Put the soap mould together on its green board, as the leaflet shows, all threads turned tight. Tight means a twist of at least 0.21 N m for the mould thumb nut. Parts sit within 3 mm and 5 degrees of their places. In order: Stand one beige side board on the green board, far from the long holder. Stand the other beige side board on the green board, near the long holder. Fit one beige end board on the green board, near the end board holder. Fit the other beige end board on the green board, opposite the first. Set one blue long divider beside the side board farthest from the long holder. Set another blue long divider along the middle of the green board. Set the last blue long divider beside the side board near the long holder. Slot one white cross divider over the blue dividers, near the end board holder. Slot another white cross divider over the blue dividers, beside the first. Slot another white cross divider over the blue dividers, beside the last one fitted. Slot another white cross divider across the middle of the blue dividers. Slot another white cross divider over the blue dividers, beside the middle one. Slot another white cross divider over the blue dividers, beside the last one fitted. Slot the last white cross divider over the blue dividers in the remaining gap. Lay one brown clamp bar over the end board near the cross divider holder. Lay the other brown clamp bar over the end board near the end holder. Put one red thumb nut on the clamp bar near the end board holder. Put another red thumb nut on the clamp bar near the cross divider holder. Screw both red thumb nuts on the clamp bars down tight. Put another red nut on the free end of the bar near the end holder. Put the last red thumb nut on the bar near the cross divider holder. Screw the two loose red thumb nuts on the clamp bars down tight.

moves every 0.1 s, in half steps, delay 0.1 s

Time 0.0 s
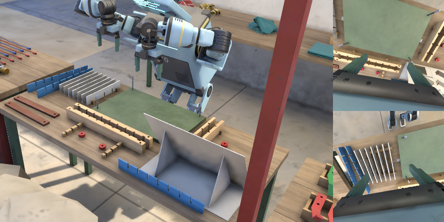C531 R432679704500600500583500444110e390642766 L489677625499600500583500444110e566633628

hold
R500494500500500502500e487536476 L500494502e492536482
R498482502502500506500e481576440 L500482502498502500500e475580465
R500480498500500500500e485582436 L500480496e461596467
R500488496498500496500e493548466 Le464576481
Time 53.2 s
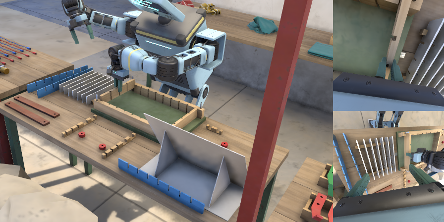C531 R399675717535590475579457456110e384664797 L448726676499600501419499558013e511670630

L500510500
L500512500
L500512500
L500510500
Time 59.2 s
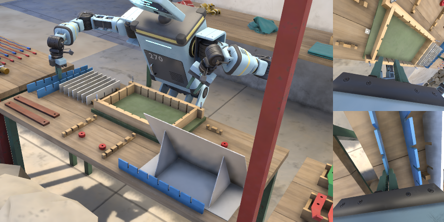C531 R355737730499600501575501433004e385673800 L539691619464590524417457535030e625666637

R500442500
R502434498
R506432496
R514436494
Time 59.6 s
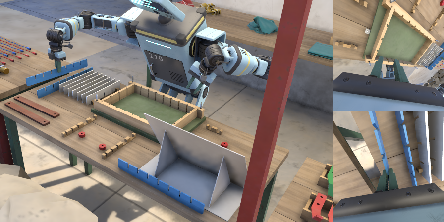C531 R355724730499600500574501433004e385671800 L539691619464590524417457535030e625666637

R522440487
R530444483
R540454481500502498500
R547464477500508498500
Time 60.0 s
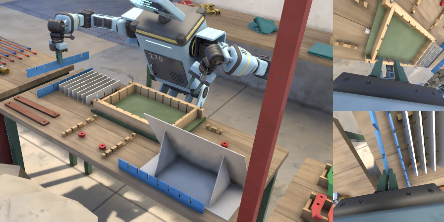C531 R360713728499600501574501433004e385670799 L539691619464590524417457535030e625666637

R559476471500522500500
R573482462500536500500
R591490454500538498500e485494462
R605496448500534498500
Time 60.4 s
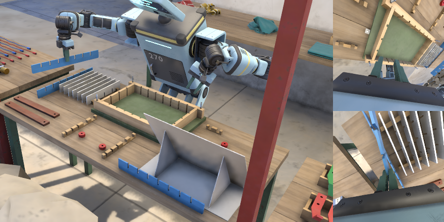C531 R376707720499600500560501420004e382669792 L539691619464590524417457535030e625667637

R611498445500532500500
R613500445500532498500 L500498500
R613502443500534498500
R613500443500534498500
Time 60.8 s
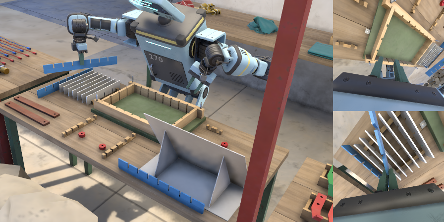C531 R400706708500600501538501407004e378670776 L539691619464590524417457535030e625667636

R613500443500532498500e496494394
R613500445500532500500e505488384
R613500445500534500500e513492380
R611500445500534498500e525492377
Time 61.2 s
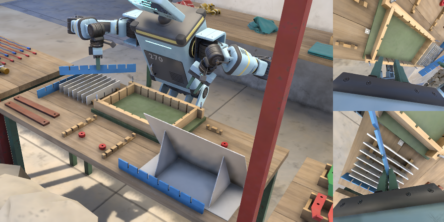C531 R425706695499600501514501401004e380668750 L539691619464590524417458535030e625667637

R611500443498532498500e537490377
R613500443498532500500e549488377
R613498443500534500500e557488383
R611498443500534500500e569486388
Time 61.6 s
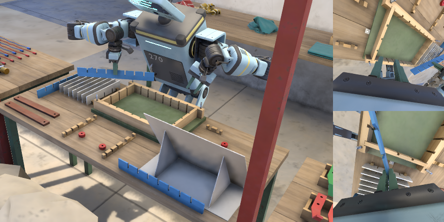C531 R447707684500600500492500400004e387666729 L539691619464590524417458535030e625667637

R611500445500532500500e580486396
R611500445498532498500e584488408
R607502448498534498500e586488420
R595502452498536500500
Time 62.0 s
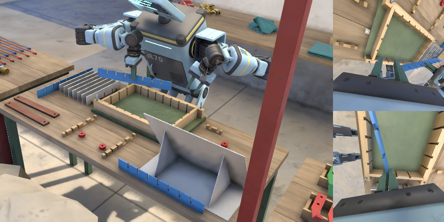C531 R475707671500600501464501407004e409662702 L539691619464590524417458535030e625667637

R569502464498534500500
R545504477498528498500
R534506481498518498500
R534510481500506500500
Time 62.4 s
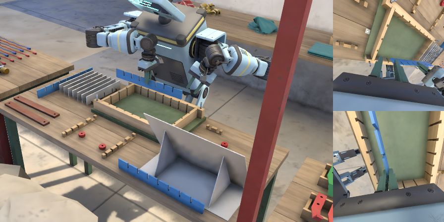C531 R489707664500600500443500418004e420661694 L539691619464590524417457535030e625667637

R536516481
R534522483
R528528485
R522534489
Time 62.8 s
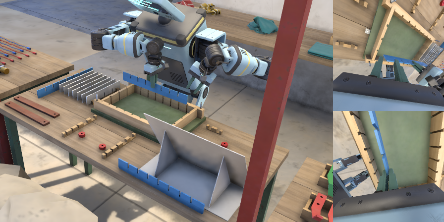C531 R496711660500600500442500418004e426663691 L539691619464590524417457535030e625667637

R514534494
R506528496
R502516498
hold
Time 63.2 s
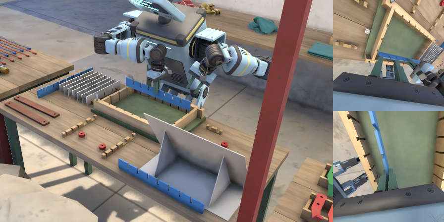C531 R499718658500600500442500418004e429666689 L539691619464590524417457535030e625667637

hold
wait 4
R500502500
R500506502
R500510502
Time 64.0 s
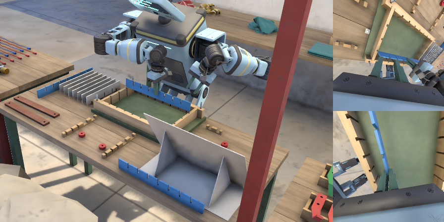C531 R499719658500600500442500418004e429667689 L539691619464590524417457535030e625667637

R500510500
R500512500
R500512500
R500510500
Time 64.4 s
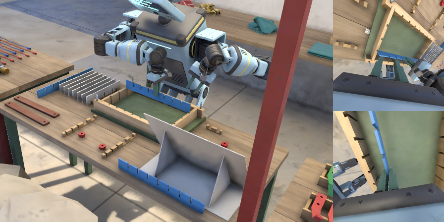C531 R499721658500600500442500418004e429668689 L539691619464590524417457535030e625667637

R500510500
R500512500
R500510500
R500510500
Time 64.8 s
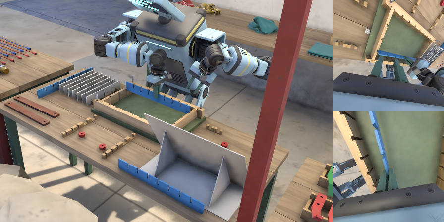C531 R499724658500600500442500418004e429670689 L539691619464590524417457535030e625667637

R500510500
R500510500
R500512500
R500512500
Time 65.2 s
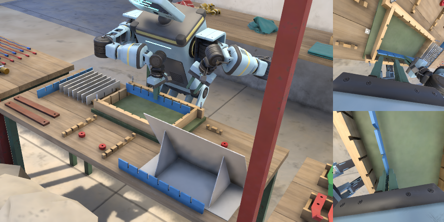C531 R499726658500600500443500418004e429671689 L539691619464590524417457535030e625667637

R500510500
R500510500
R500510500
R500510500
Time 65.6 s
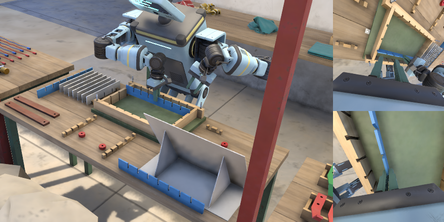C531 R499729658500600500442500418004e429672689 L539691619464590524417457535030e625667637

R500510500
R500512500
R500512500
R500510500
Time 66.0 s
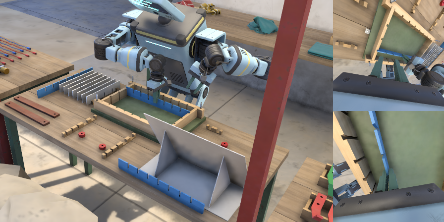C531 R499732658500600500442500418004e429674689 L539691619464590524417457535030e625667637

R500510500
R500508500
R500504500
hold
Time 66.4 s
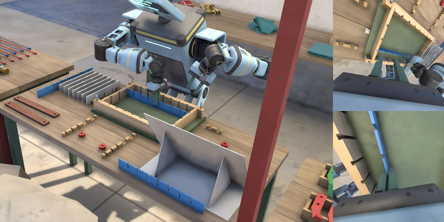C531 R499733658500600500442500418004e429675689 L539691619464590524417457535030e625667637

hold
R500500500
hold
hold
hold
R500500500500500500517
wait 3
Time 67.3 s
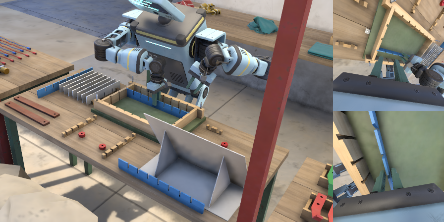C531 R499733658500600500442500418021e429675689 L539691619464590524417457535030e625667637

R500496500
R500478500
R496460502500502500504
R480452508500506500500
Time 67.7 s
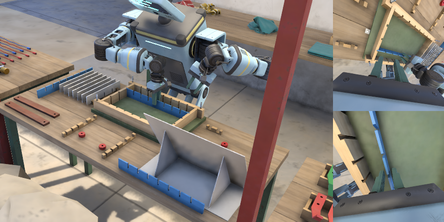C531 R499731658500600500442500418021e429674689 L539691619464590524417457535030e625667637

R458454519500514500500
R427472534500524500500
R403490544500534500500
R391500551500538500500
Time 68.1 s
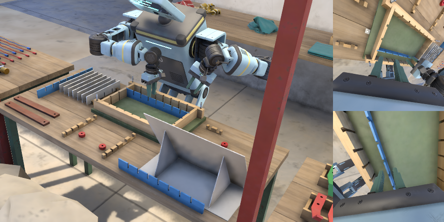C531 R490722663500600500434500425025e420669694 L540691619464590524417457535030e625667637

R391502553502538500500
R391500551502538500500
R391500551502538500500
R391500551500538500500e426496604
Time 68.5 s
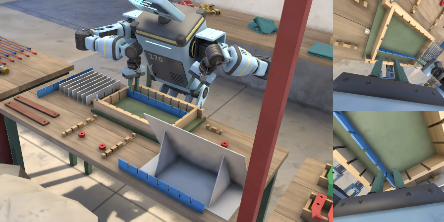C531 R466722674500600500415500447025e399670711 L539691619464590524417457535030e625667637

R391500551500538502500e435494610
R391500551502538502500e445498613
R391500551502538500500e457500617
R391500551500538500500e467500621
